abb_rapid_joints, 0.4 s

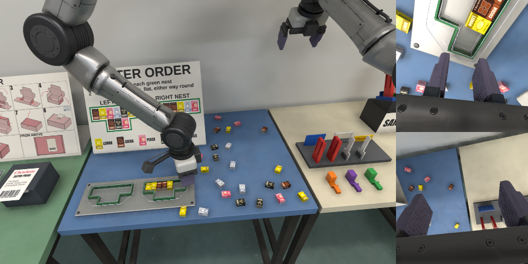R joints -24 3 -23 138 -15 -94 17, 269 -135 324, 37 0 -93, 0 -100 0, 94. L joints 7 45 -108 98 -8 -53 30, -9 250 50, 1 0 -100, 97 23 1, 35. Torso joints 671. Base. Camera -456 207 576, 78 0 -63, -6 -100 -6
T_ROB_R: MoveAbsJ [-23.9,2.7,-23.2,138.2,-14.8,-94.0,17.2], vmax, fine, tool0;
T_ROB_R: g_MoveTo 94.0;
T_ROB_L: MoveAbsJ [6.8,45.1,-107.8,97.6,-7.9,-52.7,30.4], vmax, fine, tool0;
T_ROB_L: g_MoveTo 34.7;
Set_torso [671.4];
Set_base [0.0,0.0,0.0];

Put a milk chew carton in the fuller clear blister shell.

T_ROB_L: MoveAbsJ [2.6,36.3,-101.5,96.1,-5.2,-60.1,39.9], vmax, fine, tool0;
